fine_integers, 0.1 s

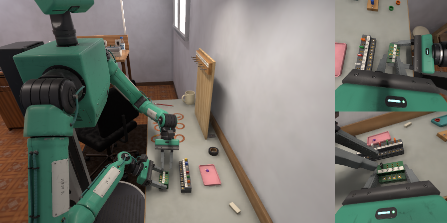R 388 -166 21, 86 -10 -50, -13 -99 -1, 70. L 402 -134 72, -9 -65 -76, -99 13 1, 25. Camera 369 -756 718, 6 87 -50, 100 -8 -2
38784,-16620,2057,26672,-1785,15515,6982,40218,-13431,7235,16740,-19034,6147,2503

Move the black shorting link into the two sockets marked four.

38792,-16557,1718,26697,-1785,15489,6000,40242,-13430,7215,16741,-19032,6143,2503
